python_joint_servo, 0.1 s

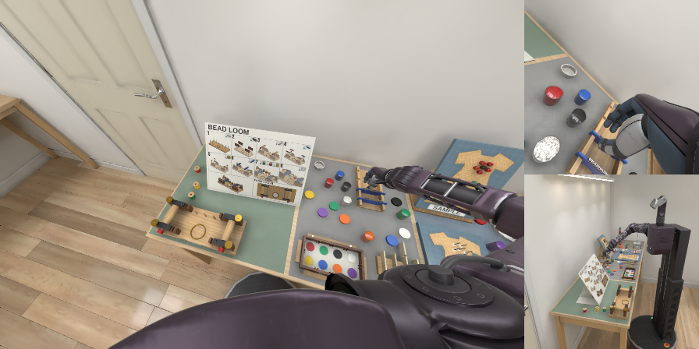R joints 35 83 -71 92 41 -28 63, 421 -475 116, -1 0 -100, 94 -34 -1, 17, tips 13 25 105, 19 54 106, 5 54 105, -8 34 55, -18 33 50. Torso joints 789. Base. Head -8 55. Camera 121 -14 699, 57 -8 -82, -14 -99 0
arm.servo_j([0.610, 1.443, -1.241, 1.608, 0.707, -0.493, 1.092])
arm.gripper.move(0.017)
arm.move_thumb(0.013, 0.025, 0.105)
arm.move_index(0.019, 0.054, 0.106)
arm.move_middle(0.005, 0.054, 0.105)
arm.move_ring(-0.008, 0.034, 0.055)
arm.move_little(-0.018, 0.033, 0.050)
torso.move(0.789)
base.move(0.000, 0.000, 0.000)
head.move(-0.141, 0.959)

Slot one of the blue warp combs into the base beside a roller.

arm.servo_j([0.642, 1.404, -1.268, 1.392, 0.940, -0.391, 0.848])
arm.move_middle(0.005, 0.054, 0.106)
head.move(-0.143, 0.958)
